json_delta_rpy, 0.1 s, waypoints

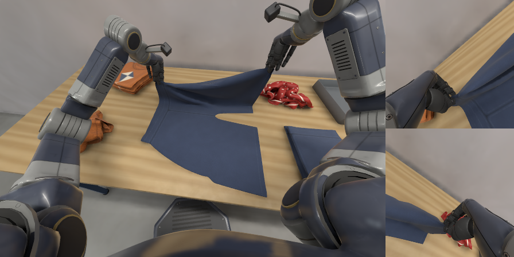R 535 -338 1032, 0 0 -100, 96 -29 0, 0, tips 15 38 125, 21 51 126, 5 52 126, -12 47 122, -27 49 110. L 622 84 948, 0 0 -100, -96 28 0, 0, tips 13 -36 125, 21 -51 126, 1 -51 125, -12 -47 122, -28 -49 110. Base. Head -6 54. Camera 107 -8 1287, 58 -6 -81, -10 -99 0

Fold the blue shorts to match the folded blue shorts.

{"right": {"position": {"x": -58.5, "y": 17.8, "z": 39.1}, "rotation": {"roll": 0.4, "pitch": 0.0, "yaw": 0.7}, "thumb": {"thumb_x": 5.7, "thumb_y": 42.0, "thumb_z": -24.3}, "index": {"index_x": -3.3, "index_y": -26.5, "index_z": -14.2}, "middle": {"middle_x": 0.3, "middle_y": -14.3, "middle_z": -8.1}, "ring": {"ring_x": 0.0, "ring_y": 0.4, "ring_z": 0.0}, "little": {"little_x": 0.1, "little_y": 0.0, "little_z": 0.0}}, "left": {"position": {"x": -34.2, "y": 10.3, "z": 22.0}, "rotation": {"roll": 0.4, "pitch": -0.2, "yaw": 0.4}, "thumb": {"thumb_x": 8.6, "thumb_y": -43.2, "thumb_z": -24.3}, "index": {"index_x": -2.9, "index_y": 24.6, "index_z": -12.5}, "middle": {"middle_x": 3.6, "middle_y": 11.4, "middle_z": -6.4}, "ring": {"ring_x": 0.0, "ring_y": -0.8, "ring_z": -0.1}, "little": {"little_x": 0.5, "little_y": -0.4, "little_z": 0.0}}, "base": {"forward": 0.5, "left": 0.5, "turn_left": 0.0}, "head": {"pan": 0.4, "tilt": 0.9}}
